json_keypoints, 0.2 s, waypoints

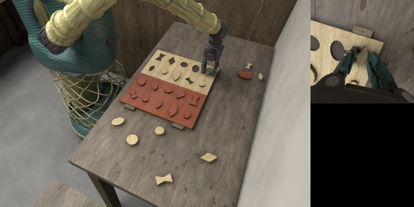R 744 90 37, 1 -1 -100, 100 3 1, 39. Base. Camera 906 -813 852, -29 55 -78, 88 47 0
{"arm": {"points": [742.7, 91.2, 157.3, 714.2, 89.4, 37.1, 773.1, 91.3, 37.6]}, "base": [0.0, 0.0, 0.000]}

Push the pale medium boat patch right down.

{"arm": {"points": [742.3, 92.0, 161.6, 714.0, 90.2, 41.3, 772.8, 92.0, 41.8]}, "base": [0.2, 0.0, 0.000]}
